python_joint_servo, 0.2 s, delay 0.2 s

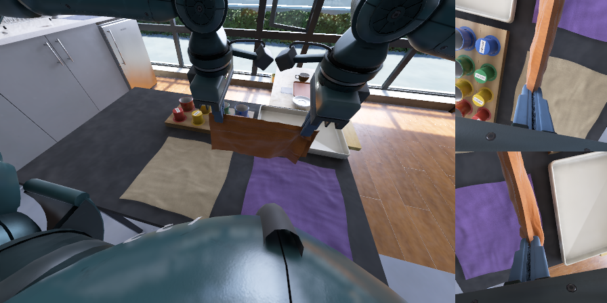R joints 104 32 -79 115 97 -100 -6, 397 -84 958, 21 0 -98, 98 0 21, 2. L joints 126 37 -104 117 107 -83 -13, 397 114 957, 21 0 -98, -98 0 -21, 2. Torso joints 251. Base. Head 14 49. Camera 105 19 1176, 64 16 -75, 25 -97 0
right.servo_j([1.818, 0.556, -1.382, 2.003, 1.690, -1.742, -0.112])
right.gripper.move(0.002)
left.servo_j([2.198, 0.646, -1.808, 2.049, 1.873, -1.442, -0.231])
left.gripper.move(0.002)
torso.move(0.251)
base.move(0.000, 0.000, 0.000)
head.move(0.250, 0.850)

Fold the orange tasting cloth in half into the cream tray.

right.servo_j([1.795, 0.702, -1.394, 1.985, 1.560, -1.710, -0.293])
right.gripper.move(0.000)
left.servo_j([2.167, 0.461, -1.824, 1.882, 1.782, -1.374, -0.209])
left.gripper.move(0.000)
head.move(0.253, 0.849)
